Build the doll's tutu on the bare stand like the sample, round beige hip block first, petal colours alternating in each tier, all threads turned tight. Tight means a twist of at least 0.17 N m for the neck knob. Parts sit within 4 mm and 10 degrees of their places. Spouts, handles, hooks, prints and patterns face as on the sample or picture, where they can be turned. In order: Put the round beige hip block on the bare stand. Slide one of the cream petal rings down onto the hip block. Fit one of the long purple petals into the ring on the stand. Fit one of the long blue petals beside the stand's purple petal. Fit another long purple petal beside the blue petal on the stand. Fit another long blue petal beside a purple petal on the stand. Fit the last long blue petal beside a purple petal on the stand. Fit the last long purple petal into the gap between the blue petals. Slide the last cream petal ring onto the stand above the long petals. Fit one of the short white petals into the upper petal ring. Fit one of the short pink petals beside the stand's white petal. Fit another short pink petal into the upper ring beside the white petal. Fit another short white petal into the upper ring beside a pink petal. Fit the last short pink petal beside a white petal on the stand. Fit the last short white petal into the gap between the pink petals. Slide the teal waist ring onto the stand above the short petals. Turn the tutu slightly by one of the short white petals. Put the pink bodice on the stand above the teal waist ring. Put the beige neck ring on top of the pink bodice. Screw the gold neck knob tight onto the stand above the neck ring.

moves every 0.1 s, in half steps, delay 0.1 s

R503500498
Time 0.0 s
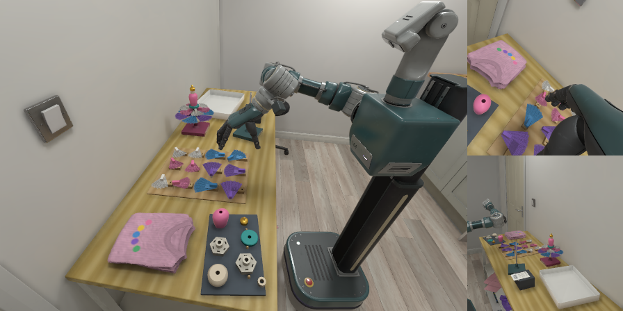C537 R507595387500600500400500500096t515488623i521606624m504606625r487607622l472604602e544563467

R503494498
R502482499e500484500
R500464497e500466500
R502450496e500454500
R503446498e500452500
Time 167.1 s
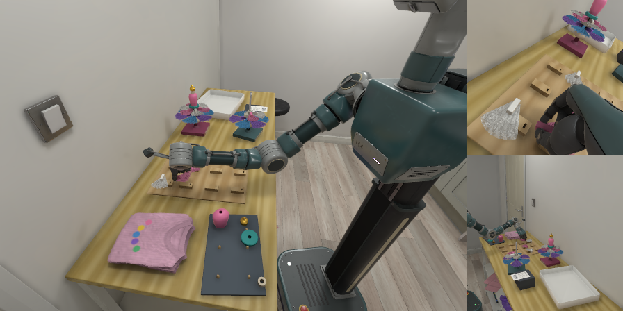C537 R447642407476597502497497600000t516537623i516560624m507544568r490540560l479540554e538615401

R518442607500492503500l500501498
R519454621500490503500t500504499i500497499m500501498r500501499l500501499
R518456624501490502500t500503499e514506586
R520458623501490502500m499500500
R520458623501488502500l501500501
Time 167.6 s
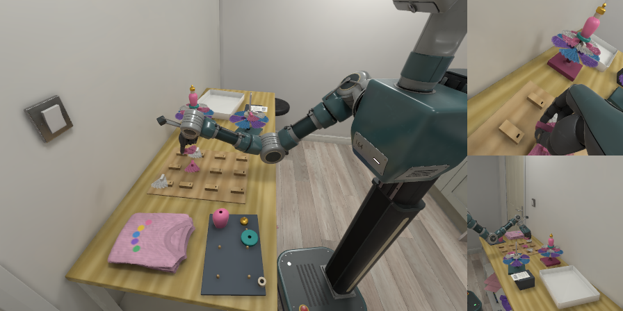C537 R451629437475597500489498599000t516537623i516560624m507544565r490542558l478541552e542618421

R520458623501488502500
R520458623501488502500
R520458623501488502500
R520458623501488502500e517476576
R520458623501490502500e517470576
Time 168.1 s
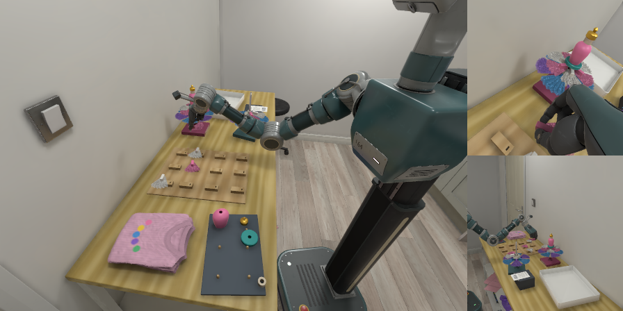C537 R455619469474597497478497598000t516537623i516560624m506544566r490542558l479541553e546614440

R520458623501490504500
R523458623501488504500
R529458621500488503500
R544460616501488502500
R566466605501488502500
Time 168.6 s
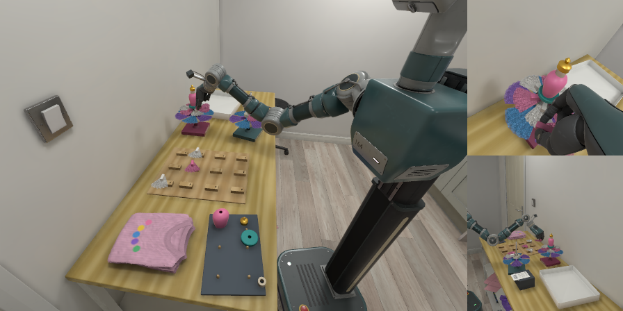C537 R461609501473596493468498595000t516537623i516560624m506544566r490542558l479541553e551606457

R589474592501488502500
R604480579501490502500
R613484570501490502500t501504499
R615486566501488502500t501505499i501495499
R617486562501488502500t501507498i501494499m500501499r500501499l500500499
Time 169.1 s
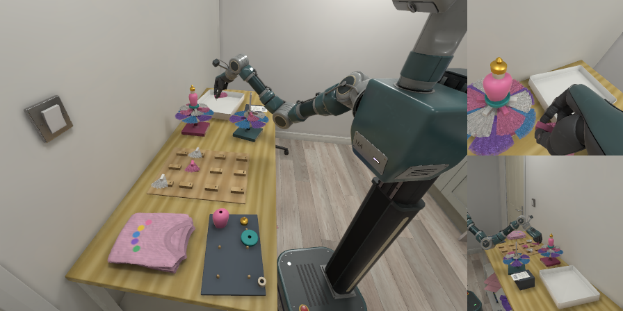C537 R487604523472596491458497591000t516537623i516560624m506544566r490542558l479541553e568607469

R620484553501488502500t501507498i501493498m500501498r500501498l500501498
R624482535500488500500t501508497i501491497
R630480514500490500500t501509497i502490497m500500498
R628494488500490500500
R621516464498490501500t501510497m500500499
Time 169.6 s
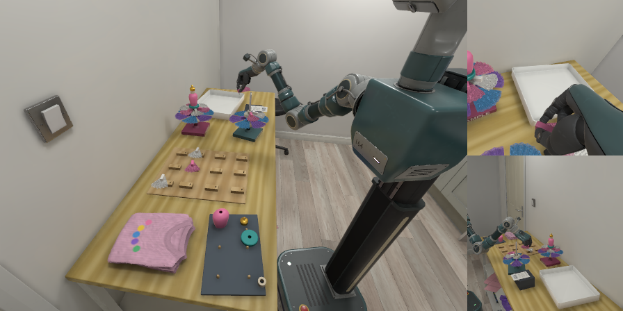C537 R518600530472595488449496586000t516538623i517559625m506545563r490543556l478542551e584613470

R601546449497490500500
R571572441499494498500i501490497
R537578445499496498500
R509564457
R496538476t500506498i500493498
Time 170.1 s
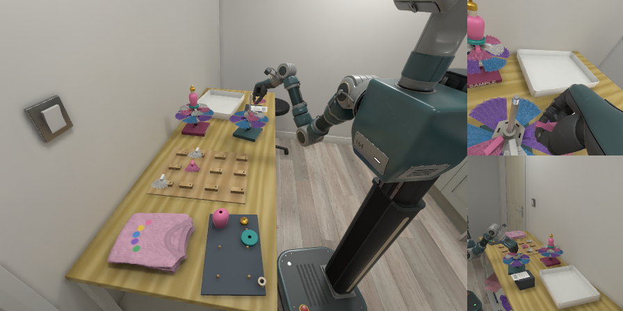C537 R534615518472595486445496583000t516538623i517559625m506545563r490543556l478542551e594628455

R495516489t500503499i499496499m500500501
Rm500500502r500500501l500499501
hold
Rm500500502r500499502
R500498497498496501500
R498500497497492507500
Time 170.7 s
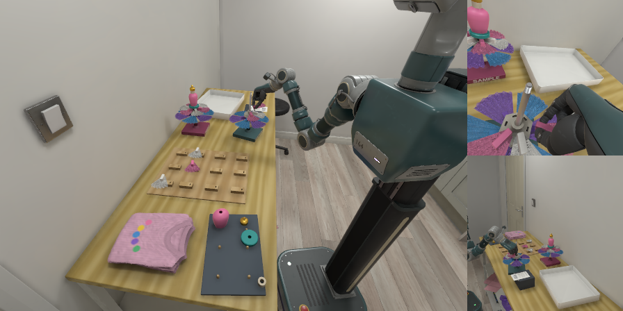C537 R533617517473595485444497583000t516538623i516560625m506544565r490542558l478541552e594629454

R495500496495486513500
R493502493491476519500
R493500493489474520500
R494500495491480516500
R495498496494488509500
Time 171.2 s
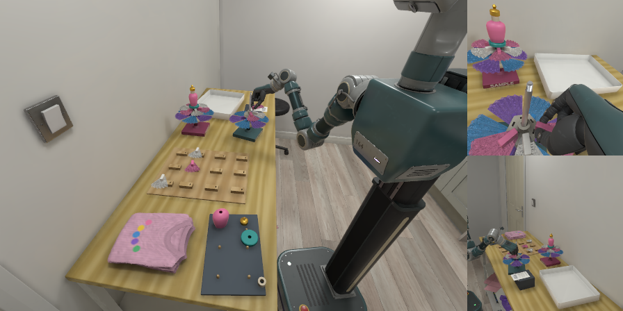C537 R531618516465590475433495574000t516538623i516560625m506544565r490542558l478541552e593629454

hold
hold
hold
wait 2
R500502497
hold
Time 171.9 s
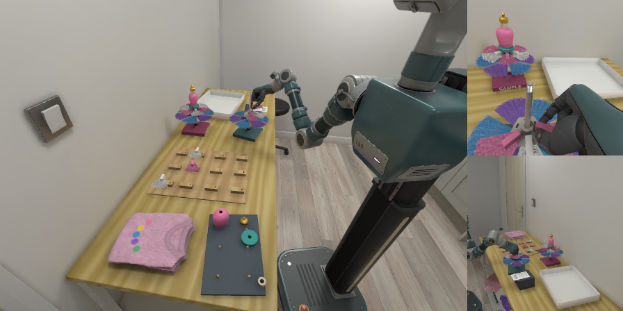C537 R531618515463588470429494571000t516538624i516560625m506544565r490542558l478541552e592628454

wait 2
R502498499
R503498500502500499500
R503500500
R503502498
R502504496
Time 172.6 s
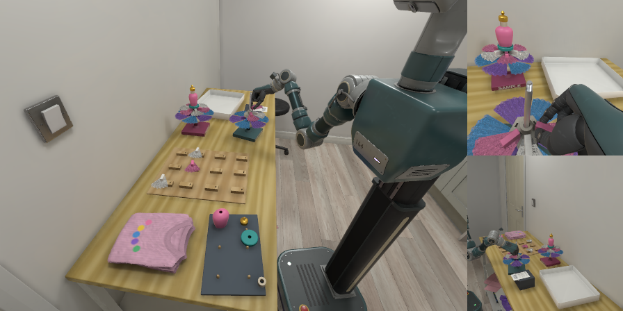C537 R531618515464588471429494571000t516538624i516560625m506544565r490542558l478541552e592628454

R500506497
R500506497
R500506497
R499504496
R498506497t501504499i501494498m500500501l501500501
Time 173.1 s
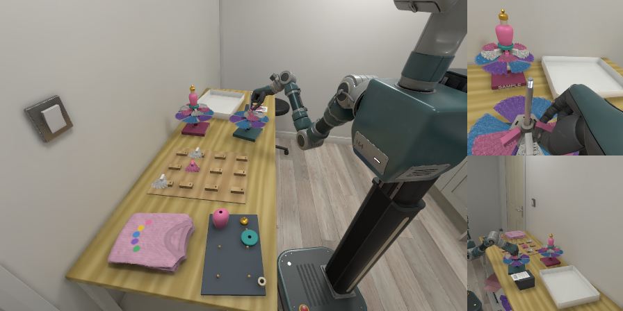C537 R531619515463588471429494571000t516538623i516560625m506544565r490542558l478541552e592629453

R498508497t501505499i501493498m501500500
R502508499t501504499i501495498
R503508498
R502510499m499500501
R502508499
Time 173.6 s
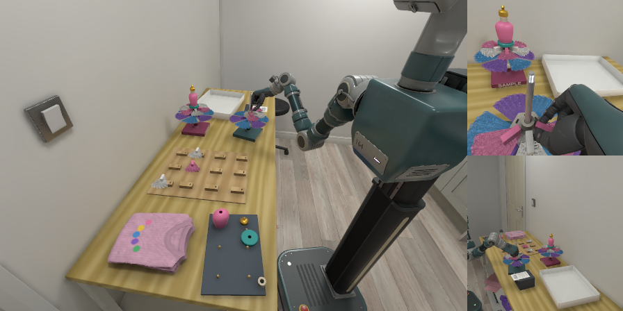C537 R531622515464588471429494571000t516537624i516559625m507544565r490542559l479541553e593630452

hold
hold
R500502497
hold
R500500497t499505499i500494499
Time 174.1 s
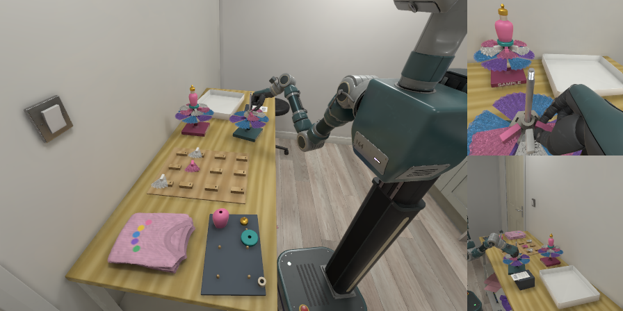C537 R531623515464588471429494571000t517538624i516560625m506544566r490542559l479541553e593630452

R500498497t499506498i501493498m500500499
R500496500500494500500t499507498i501492498m500500498r499501499l500500499
R497496502502482499500t499506498r499501498l500501498
R495496506503470500500t500504499i501495498l500500499
R492496506501464502500r501500500
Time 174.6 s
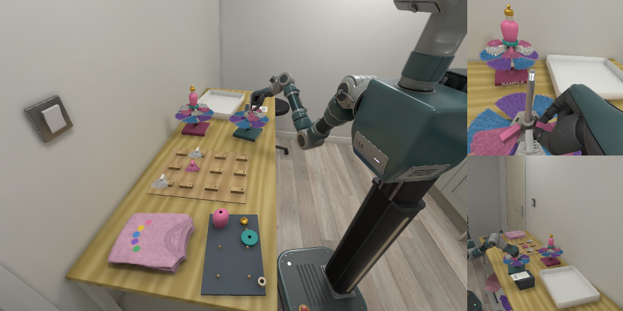C537 R530622516467589467422494562000t516538624i516559625m506544564r490543557l478541552e593627456

R492498506500464500500m500500501r500500501l500500501
R491498504500464500500
R492498503501464502500
R492496503501464502500
R490498502500464500500
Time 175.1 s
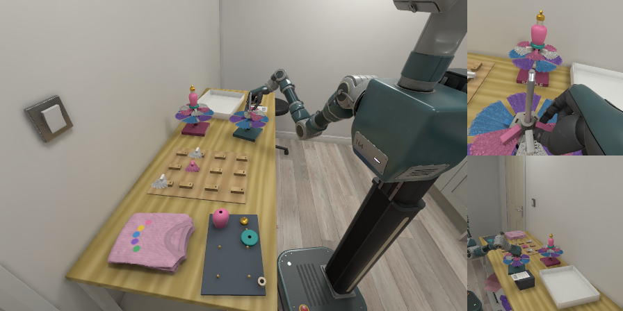C537 R528622517478589459407494536000t516537624i516559625m506544565r490543558l478541553e592621464

R490498502500464500500m500500501l501499501e504456544
R488498501501464502500e512452545
R490498500501464502500t501506498i501494498m501500500l501500500e510446546
R490498500500464500500t501508498i501492498m500500499r500500499l500501499e498446543
R490498500502466499500t501509497i501491497m500500498r500500498e485448538
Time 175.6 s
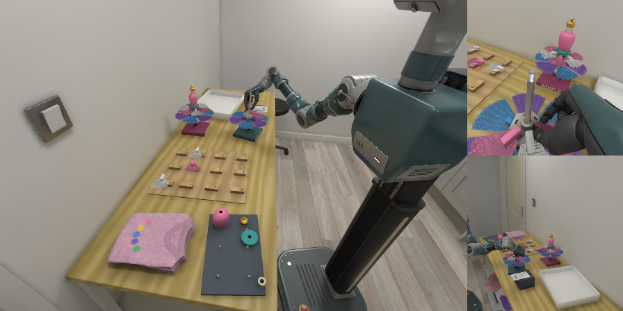C537 R526622518493588454400494504000t516538624i516559625m507544566r490542558l479541553e593610474

R490498500501470502500t501510497i501490497m500501498l500501498e478456528
R493500497t501511496i502489496
R500504497m500500499r500501499
Ri501489496
Rt500509497i501490497
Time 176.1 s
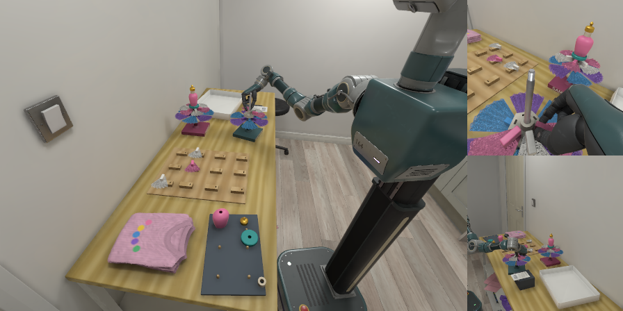C537 R525623518500588453401494488000t517538624i517559625m507545563r490543556l478542551e591603479

Rt500510496i501488496m500500499
hold
Rt500509497i501490497
Rt500504499i501496499
Rt500500501i500501500m500500501
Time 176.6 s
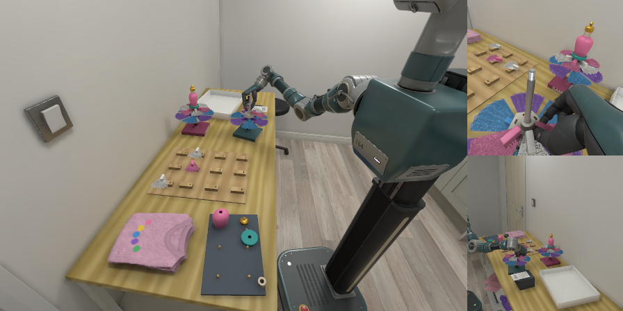C537 R525623518500588453401494488000t517538624i516559625m507545562r490543556l478542551e591603479

Rt500499500
R500500497t500498500i500502500
Rt500497500i500502500
Rt499497500i500502500
Rt499496500
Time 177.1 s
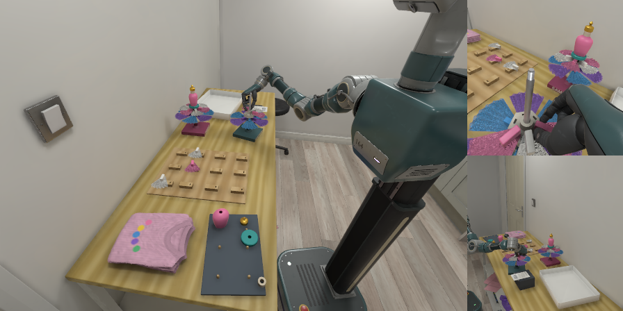C537 R525623518500589453401494488002t518536624i516562625m507545563r490543556l478542551e591603479

Ri500499500
Rt499497500i500499500
hold
R503486498t499497501e503488508
R500468497e510476515
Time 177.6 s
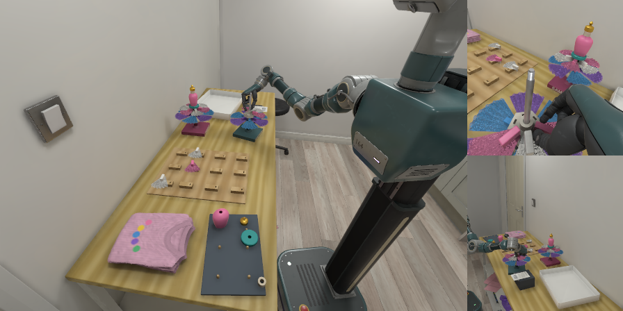C537 R525622518500588453401494488004t517534623i516562625m507545563r490543556l478542551e591602480

R470466489507500500500t499497501m500500502r500499502l500499501e500476514
R431480478514504500500i499501500m500501504r500498503l501498503
R397500467527508501500t499499500m500499506r500498507l501498506
R382516460538512502500m500499503r500500504l500499504
R377528457546516502500m499498505r500499503e461528476
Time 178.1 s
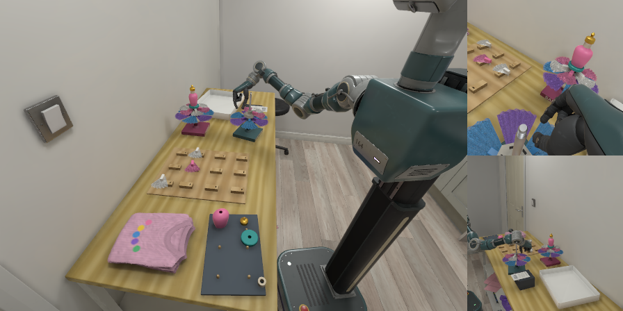C537 R506620513499595470400496491007t516531624i515563625m507544569r490541562l478540556e587601480

R376530455547516501500m499500505r500500502l500500502e456522475
R382530443549516500500e457520474
R392532426549516500500m500500502r500500502e461522471
R411536404548516498500m500500502r500500502l501500502e464530466
R427536385549516497500m500500501e463534460
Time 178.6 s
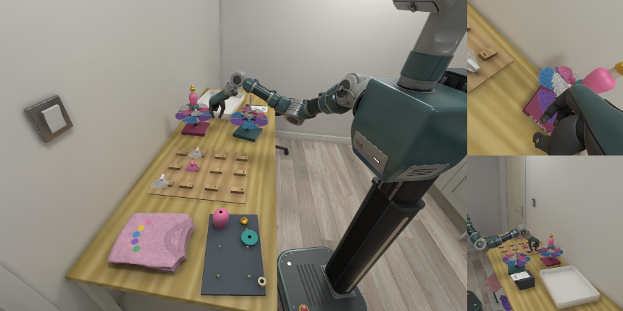C537 R477629499499599512400499503007t516531624i515563625m506543573r490541564l478540558e577607473

R439536374548514496500r500499501e454538449
R447534371547514494500r500499501l500499501
R451536378543514495500t499499500
R455536387537512496500
R465534415525508497500
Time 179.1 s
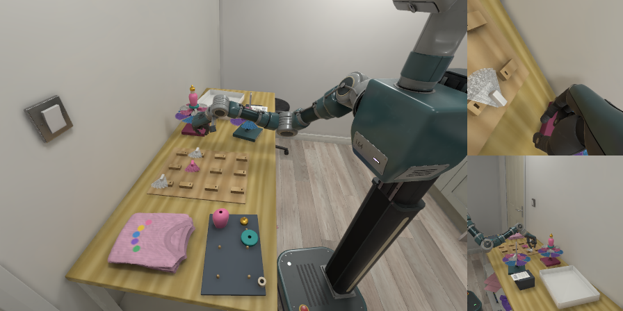C537 R463638469507587549401499515008t515530624i515563625m506544574r490540566l478539560e563616457

R479530446
R494522477504500499500
R501510492
R502500499500500500500
hold
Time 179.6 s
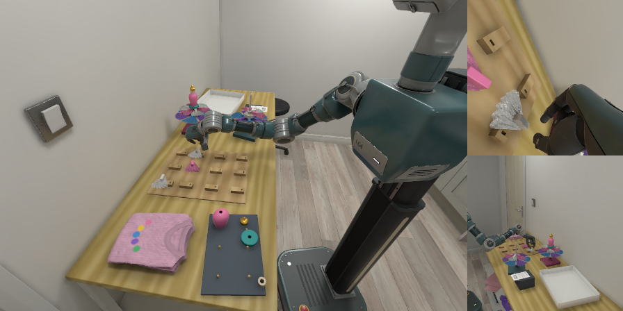C537 R461643462508584554401499516008t515530624i515563625m506544574r490540566l478539560e559618451

R502498499i500501500
R501508492496498501500
R500518486491496501500
R497524485
R500524490
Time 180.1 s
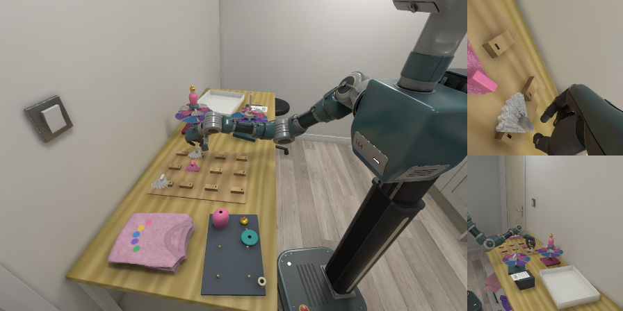C537 R460646460507586551401499515008t515530624i515564625m506544574r490540566l478539560e560619450

R501522494
R503518498
R502510499498500501500
R502504499
hold
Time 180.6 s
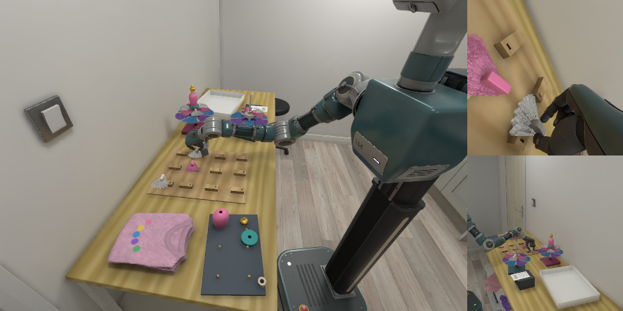C537 R460650459507586550401499515008t515530624i515564625m506544574r490540566l478539560e561620449

hold
hold
hold
hold
R504496499
hold
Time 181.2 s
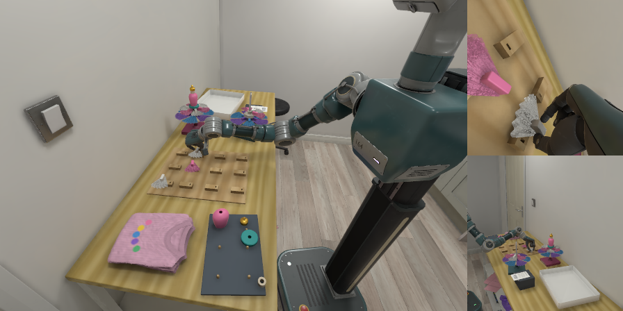C537 R460650459507586550401499515008t515530624i515564625m506544574r490540566l478539560e561620449

hold
hold
Rt500504500i500496500
Rt500505500i500495500
Ri500495500
Rt500504500i500495500
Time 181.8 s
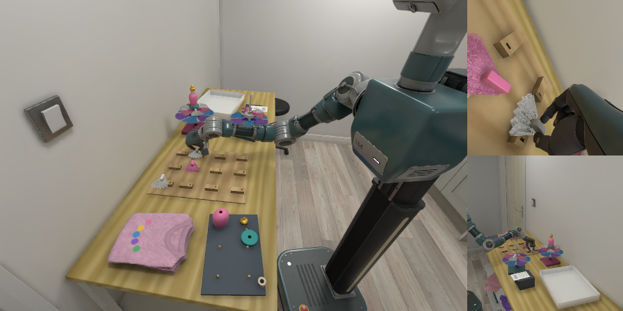C537 R460650460507586550401499515003t515533624i515560626m506544574r490540566l478539560e561620449

Rt500502499i500497499
Rt501507498i501492497m500500498r500500498l501501498
Rt501511496i502488495m500500497r500500497
Rt501512496m500500497l501500497
R502494499t501512496m500500497r500500497l501500497
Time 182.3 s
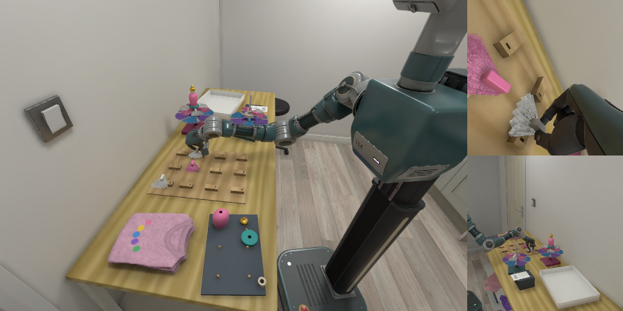C537 R460650460507586550401499515000t515535624i516557625m506544573r490540564l479539558e561620449

R502478499m500500497r500500497
R508456501m500500497r500500497l500500498
R529434514500496500500m500500497r500500497l500500498
R553422531500492500500
R578424548501486502500m500500497r500501497l500501498
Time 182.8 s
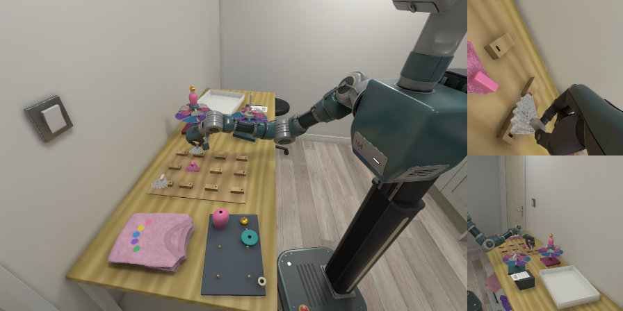C537 R463640461506586550401499513000t515536624i516557625m506544568r490540560l479539554e564618455

R593432557501484502500
R600438559500482500500
R600438559498480501500m500500497r500501498l500501498
R600438559500480503500
R600438559501480502500
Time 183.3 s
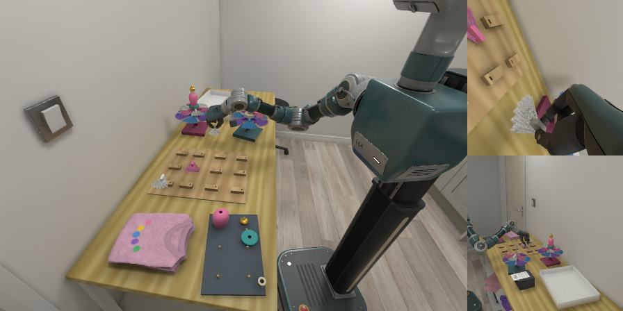C537 R484625475498587550400498499000t515536623i516557625m506544565r490541557l479541552e584612471

R600438559500482500500m500501499r499502499l500501499
R600442562500482500500
R596450564500484500500
R584464564501488502500
R556488551
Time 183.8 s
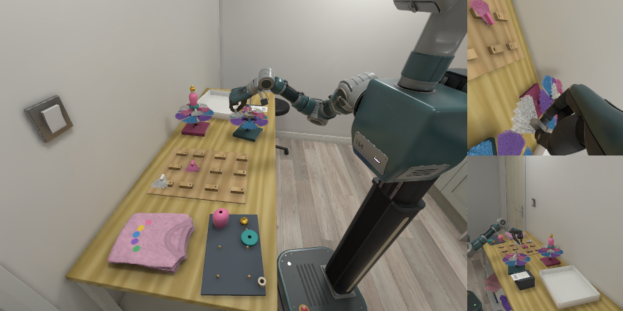C537 R510609492487587548402496481000t515536623i516557625m506545563r490543556l478542551e611609475

R527506535
R509508516
hold
R502500499
hold
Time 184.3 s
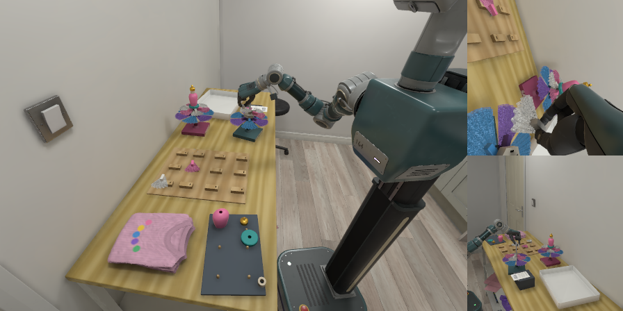C537 R515609499486587548402496480000t515536623i516557625m506545563r490543556l478542551e614610474

hold
hold
R499500498
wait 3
R513504501500502500500
R526512506502504499500
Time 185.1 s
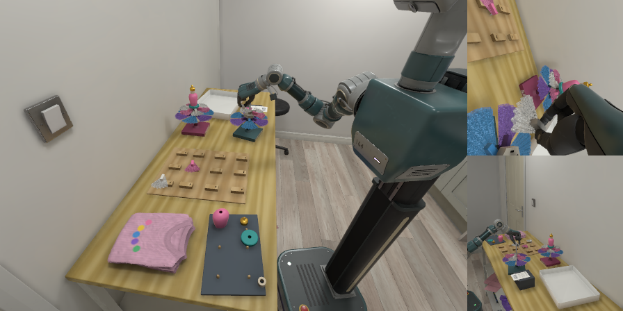C537 R516610499486587548402496480000t515536623i516557625m506545563r490543556l478542551e614610473

R546524514505510497500
R557532519506514498500
R548532516505512497500
R527528511503506498500
R509516506
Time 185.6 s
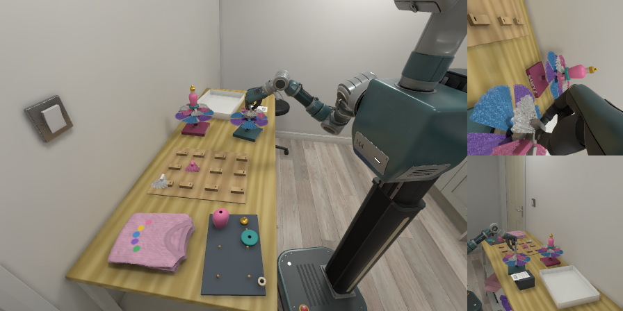C537 R526616503492585552401498488000t515536623i516557625m506545563r490543556l478542551e622614468

hold
R499500498500502500500
hold
R500498497
hold
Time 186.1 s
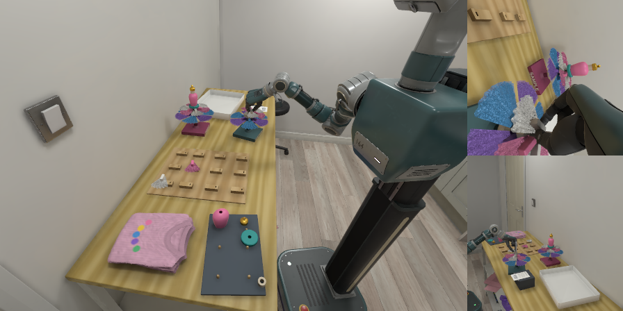C537 R527618504493585552401498489000t515536623i516557625m506545563r490543556l478542551e623615466

hold
R500500497
R499500496503500500500t502511497
R499502496
R500504497
R500506497
R500506497
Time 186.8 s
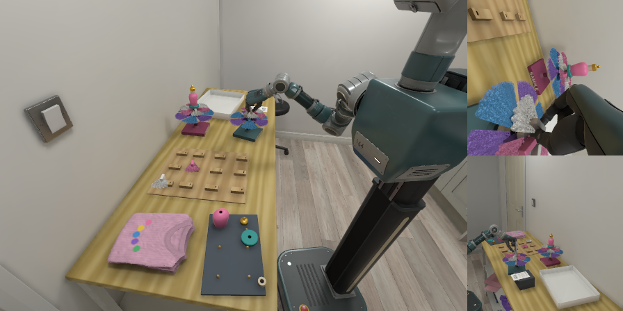C537 R527618503493584553401498489000t516537624i516557625m506545563r490543556l478542551e624615466

R500506500
R500504500
R500504500
R500504500
R501504502
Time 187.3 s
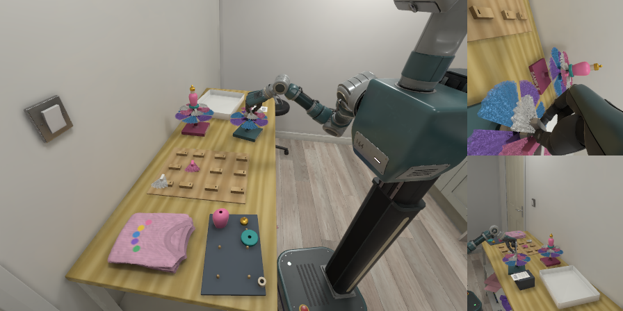C537 R527620504493584553401498489000t516537624i516557625m506545563r490543556l478542551e624616465

R500502500
hold
R500500497
R500502497
R500504497
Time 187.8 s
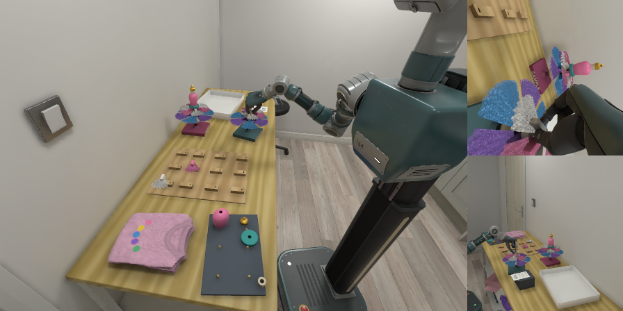C537 R527621504493584553401498489000t516537624i516557625m506545563r490543556l478542551e624616465

R500506497
R502508499
R502510499
hold
hold
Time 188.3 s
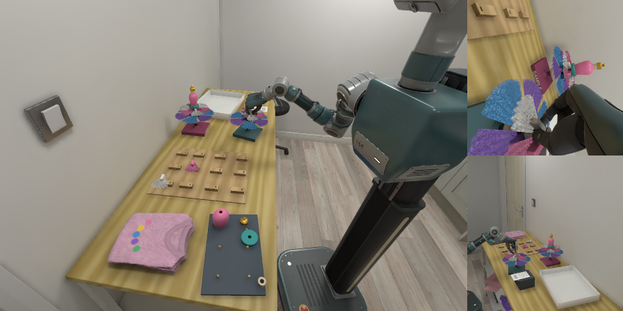C537 R527623504493584553401498489000t515537624i516557625m506545563r490543556l478542551e625616464

hold
R499500498t501506498i501494498
Rt500501500i500499500
Rt500499500i500501500
Rt500498500i500501500
Rt500498500i500502500
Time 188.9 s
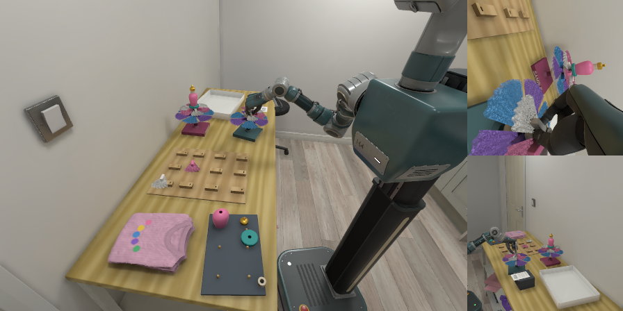C537 R527623504493584553401498489001t515536624i516558625m506545563r490543556l478542551e625616464

Rt500497500i499502500
Rt500497500i499503500
Rt501496500
hold
Ri500499500
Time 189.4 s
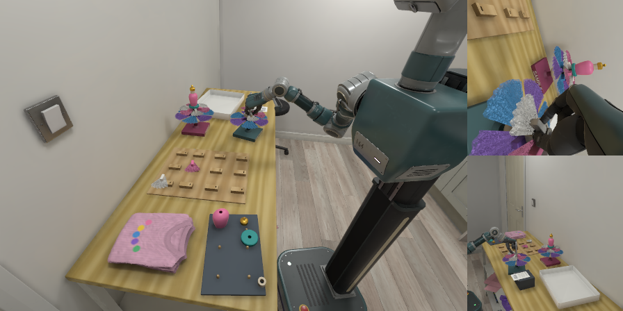C537 R526623504493584553401498489005t515533623i515561625m506545563r490543556l478542551e625616464

R500494497i500499500
R500478497
R492468489
R468472464t500500501i500501500m500501503r500499502l500499501
R442486438t499499501i500502500m500499506r500498506l501498505
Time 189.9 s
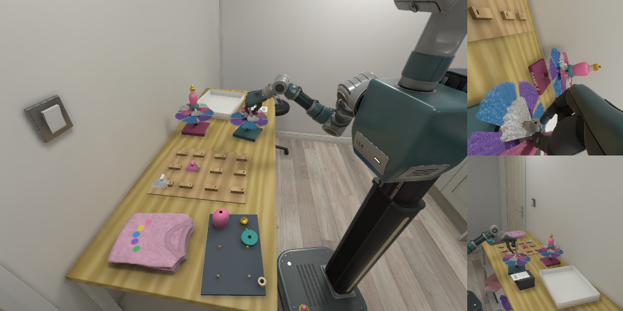C537 R525619503493584553401498489007t516531624i516561625m506545563r490543556l478542551e624615466

R425506421499500498500m500497506r500499505l500498504
R419522412m500498506r500499503l501498506
R415528410m500501504r500498504e425508504
R417528409497498500500m500501504l501499504e418512498
R417528409e414512492
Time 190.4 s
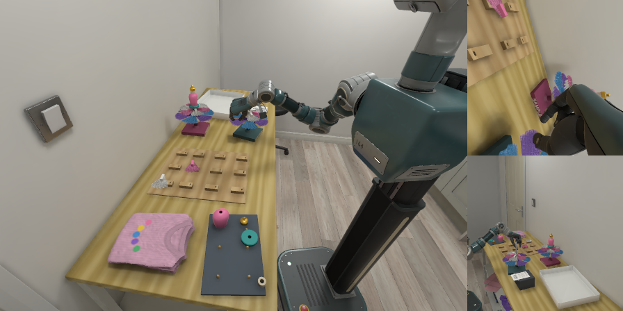C537 R503623480494585553401499489008t515530625i516563625m507544572r490539563l479539558e603616469

R418528411i500501500r500500502e413514483
R418528411499498498500m500500502e409516471
R419530408r500501501
R419530408r500501501
R420528410497498500500
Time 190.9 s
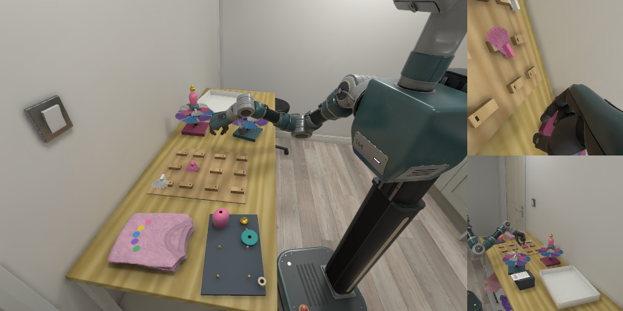C537 R482631457495585552401501489008t515530625i516564625m507544574r490540565l479539559e579620461

R419528412
R420528414
R424532416
R438532429
R460530453
